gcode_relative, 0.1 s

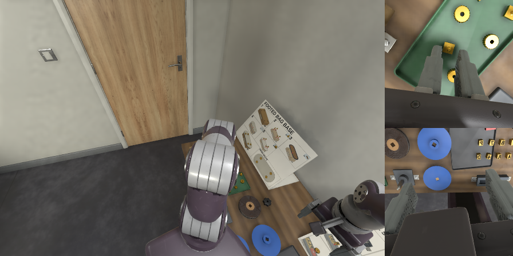R 349 33 341, 0 0 -100, 0 -100 0, 94. L 267 384 36, 27 9 -96, 32 -95 0, 21. Base. Head 65 46. Camera -24 75 892, 29 62 -72, 90 -43 0

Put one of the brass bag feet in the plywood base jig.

T2 G91 G1 X-0.4 Y-0.2 Z-1.5
